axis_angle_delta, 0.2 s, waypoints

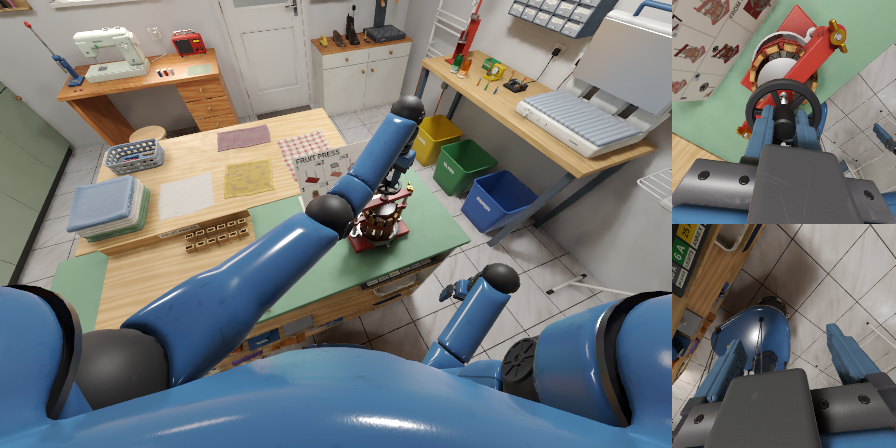R 299 -400 918, 0 0 -100, -34 -94 0, 94. L 614 -163 1155, 0 0 -100, -59 -80 0, 25. Base. Camera 99 1 1672, 56 1 -83, 1 -100 0

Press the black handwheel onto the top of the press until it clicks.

right position: 0.1 0.0 0.0; rotation: 0.31 0.95 0.00 0.1
left position: 0.0 0.0 -1.5; rotation: 0.94 0.24 -0.24 0.1; gripper: 0.0
base: 0.0 0.0 0.0
